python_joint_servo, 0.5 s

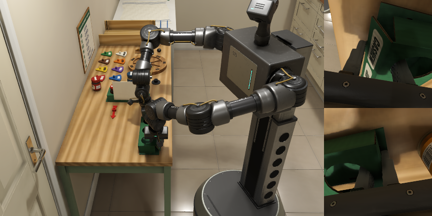R joints 93 30 -123 96 -60 8 -3, 484 -253 16, -15 5 -99, -37 -93 1, 13. L joints 82 -3 -105 68 -59 11 50, 513 -72 28, -14 -31 -94, 92 -39 -1, 40. Torso joints 737. Base. Camera 931 1099 1141, -29 -76 -59, -93 36 -1
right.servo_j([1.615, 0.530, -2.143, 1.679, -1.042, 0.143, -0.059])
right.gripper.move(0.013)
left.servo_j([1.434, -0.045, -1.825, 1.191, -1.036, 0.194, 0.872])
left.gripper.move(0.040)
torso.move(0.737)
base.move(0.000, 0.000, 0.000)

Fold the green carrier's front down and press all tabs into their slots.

right.servo_j([1.602, 0.519, -2.150, 1.651, -1.042, 0.159, -0.076])
right.gripper.move(0.004)
left.servo_j([1.437, -0.084, -1.842, 1.098, -1.055, 0.267, 0.839])
left.gripper.move(0.036)
